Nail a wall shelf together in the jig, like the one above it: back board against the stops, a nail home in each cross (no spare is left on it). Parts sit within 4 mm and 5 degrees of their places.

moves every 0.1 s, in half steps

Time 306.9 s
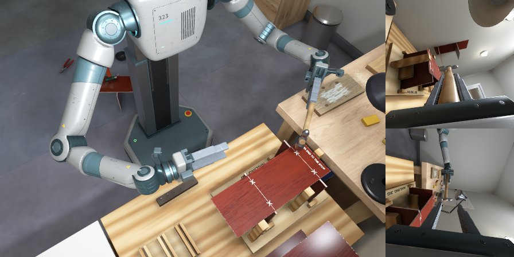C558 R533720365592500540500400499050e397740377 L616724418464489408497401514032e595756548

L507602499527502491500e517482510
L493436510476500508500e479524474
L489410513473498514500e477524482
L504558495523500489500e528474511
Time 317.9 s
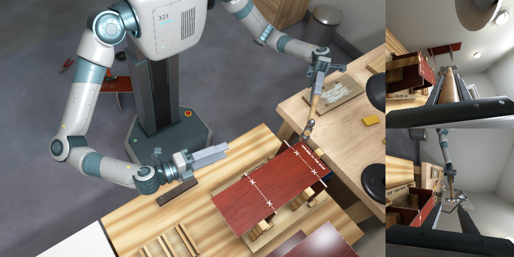C558 R533720365592500540500400500050e397740377 L616716419464481409501402521032e594758546

L489442513479502507500e480522473
Le490512484
L501492503e493508488
Le492508489
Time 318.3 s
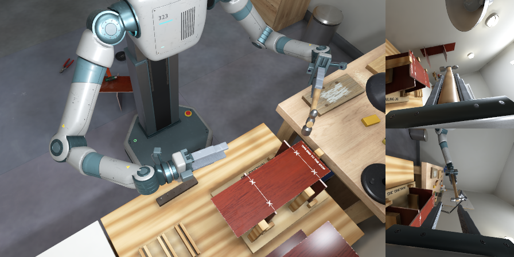C558 R533720365592500540500400500050e397740377 L616713419464477410502403524032e593759544

Le492508489
Le492508489
Le492510489
L496496503495498502500
L505580494519498493500
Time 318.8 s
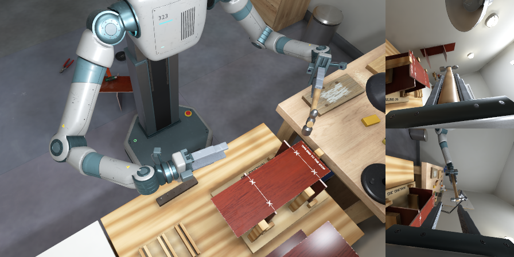C558 R533720365592500540500400499050e397740377 L616713419464477410502403524032e593760544

L519730478562500477500
L519706485555500478500
L497484505492500503500
L489402514470500512500
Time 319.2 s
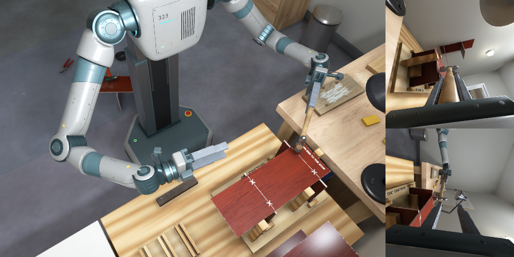C558 R533720365592500540500400500050e397740377 L618732417464494407497400508032e594758547

L501540498520500492500
L505606498528502489500
L495458506483500507500
L489400513471498515500
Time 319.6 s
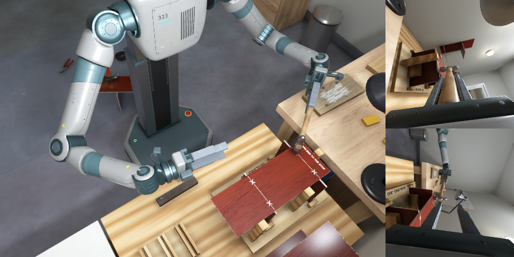C558 R533720365592500540500400500050e397740377 L617732417463494407497400508032e594758547

L502540496520498492500
L505606498528502489500
L494458508483500507500
L489400513469500514500
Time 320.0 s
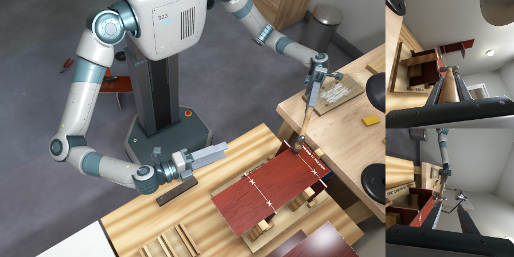C558 R533720365592500540500400500050e397740377 L617732417464494407497400508032e594758547

L504540497518500491500
L508606497528502489500
L497458507483500507500
L489400513471498515500
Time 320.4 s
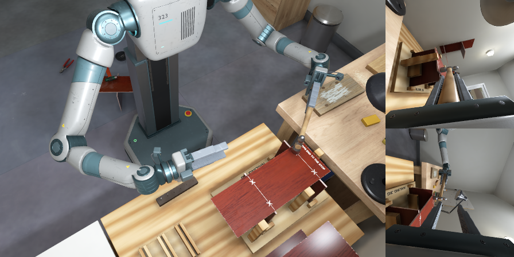C558 R533720365592500540500400500050e397740377 L617732417463494407496400508032e594758546

L502540496520498492500e530470521
L505604498528502489500e527472522
L496456509483500507500e490512489
L489402513472498513500e476526482
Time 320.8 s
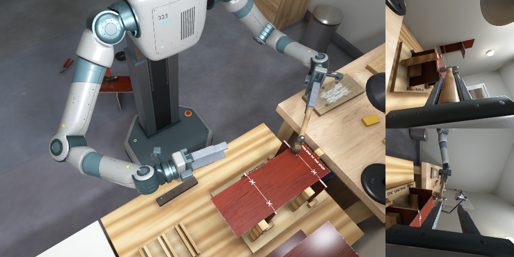C558 R533720365592500540500400500050e397740377 L617732417464494407497400508032e595757548

L504540497522498491500e523476511
L505606498530502488500e519480511
L494456508483502507500
L482318520445500522500
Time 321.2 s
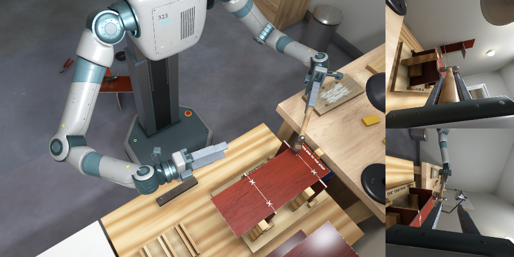C558 R533720365592500540500400500050e397740377 L617732417464495407496400507032e595757548

L483308521452498517500
L486396520
L495468511486502506500
hold
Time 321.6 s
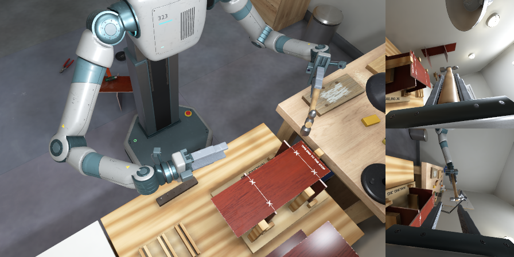C558 R532720365592500540500400500050e397740377 L615713420464478409501403523032e593759545

hold
hold
L487496496
L471498491497500501500
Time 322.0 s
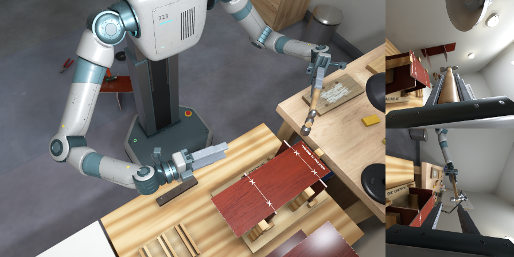C558 R533720365592500540500400500050e397740377 L615713420464477409502403524032e592760544

L444502478502502501500
L421504466504504500500
L399506456508504502500
L385508449509506500500
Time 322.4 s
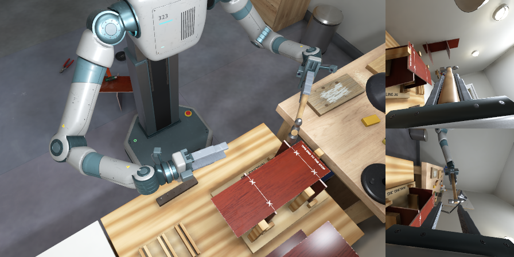C558 R533720365592500540500400500050e397740377 L605714414464482409501402519032e592760545

L378508446511506501500e516492490
L375508446509508500500e523490480
L375510446511508501500e526490468
L377510447511508501500e518500453
